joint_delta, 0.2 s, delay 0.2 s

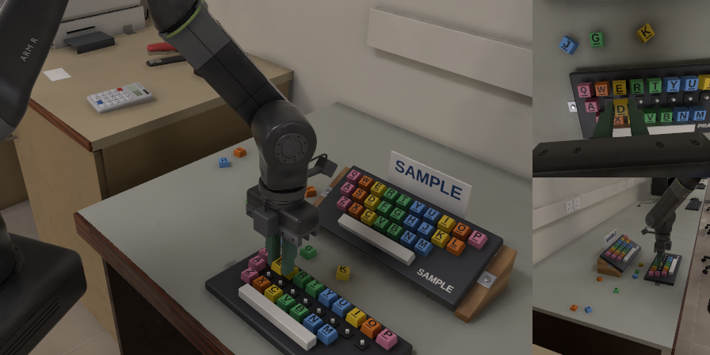R joints 54 47 95 1 38 -29, 280 -415 62, 0 1 -100, -43 -90 -1, 20. Torso joints 452. Base. Camera -381 -640 654, 79 30 -53, 35 -94 0

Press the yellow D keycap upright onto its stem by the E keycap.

R509506504496488507480 B500500500
